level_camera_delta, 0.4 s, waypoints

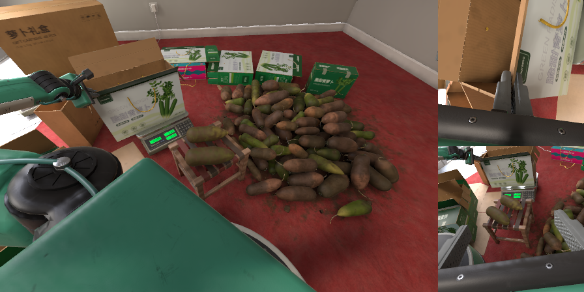R 394 137 296, -77 39 50, 58 9 81, 110. L -513 417 628, -5 62 78, 40 73 -56, 2. Camera 839, 0 77 64, 100 0 0

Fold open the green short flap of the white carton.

R500500500 L504499500500499500498
